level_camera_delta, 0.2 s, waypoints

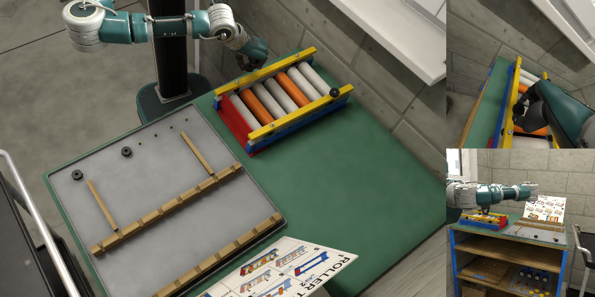R 127 874 814, 0 100 0, 96 0 28, 12, tips 15 29 124, 15 66 125, 6 45 62, -10 43 56, -22 42 51. Base. Camera 1013, 5 86 51, 100 -5 0

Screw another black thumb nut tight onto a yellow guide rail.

R526499516500481500488t501514496i502486496m500500500r500500500l500500500 B500500500
